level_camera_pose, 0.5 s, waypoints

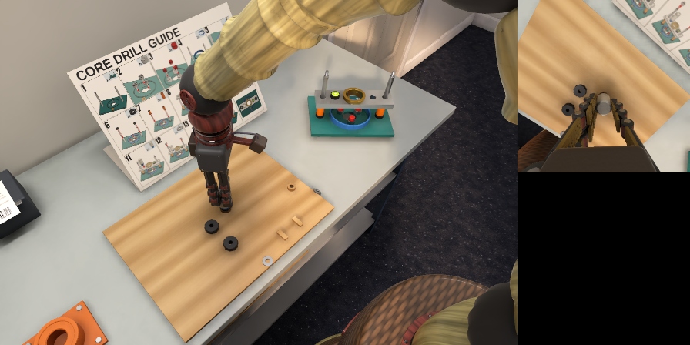R -83 626 444, 0 100 0, 12 0 99, 28. Camera 700, -1 78 62, 100 1 0
R479656361500600500512500599028

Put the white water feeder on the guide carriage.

R487644366500600500511500599019
